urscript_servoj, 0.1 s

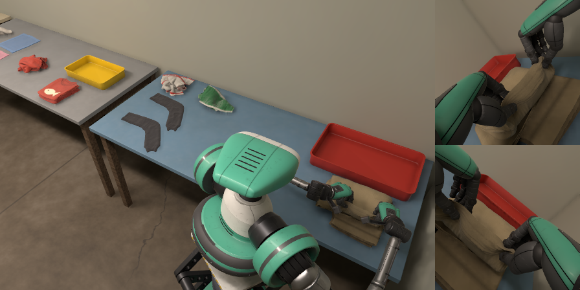R joints 37 41 -24 102 69 -56 -16, 573 -143 118, 18 29 -94, 70 63 33, 0, tips 15 39 123, 22 54 127, 3 51 127, -13 46 122, -27 49 109. L joints 58 23 -69 115 3 -86 71, 511 -37 119, 33 -9 -94, -94 5 -33, 0, tips 22 -44 122, 21 -59 127, 4 -47 126, -12 -47 122, -28 -49 109. Torso joints 225. Base. Camera -347 -569 1296, 33 65 -68, 88 -48 -3
servoj([0.6461, 0.7190, -0.4263, 1.7861, 1.2072, -0.9754, -0.2739]) # right
rq_move(255) # right
set_thumb([0.015, 0.039, 0.123]) # right
set_index([0.022, 0.054, 0.127]) # right
set_middle([0.003, 0.051, 0.127]) # right
set_ring([-0.013, 0.046, 0.122]) # right
set_little([-0.027, 0.049, 0.109]) # right
servoj([1.0089, 0.4053, -1.2035, 2.0141, 0.0590, -1.4951, 1.2433]) # left
rq_move(255) # left
set_thumb([0.022, -0.044, 0.122]) # left
set_index([0.021, -0.059, 0.127]) # left
set_middle([0.004, -0.047, 0.126]) # left
set_ring([-0.012, -0.047, 0.122]) # left
set_little([-0.028, -0.049, 0.109]) # left
set_torso([0.225])
set_base([0.000, 0.000, 0.0000])

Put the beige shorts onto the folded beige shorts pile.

servoj([0.5314, 0.7391, -0.3878, 1.8108, 1.2377, -0.8609, -0.3613]) # right
set_thumb([0.021, 0.078, 0.100]) # right
set_index([0.018, 0.023, 0.111]) # right
set_middle([0.006, 0.034, 0.118]) # right
servoj([0.9739, 0.4054, -1.2758, 2.0142, -0.0662, -1.4772, 1.2760]) # left
set_thumb([0.021, -0.079, 0.100]) # left
set_index([0.019, -0.028, 0.112]) # left
set_middle([0.006, -0.034, 0.118]) # left
set_base([0.000, 0.000, 0.0001])
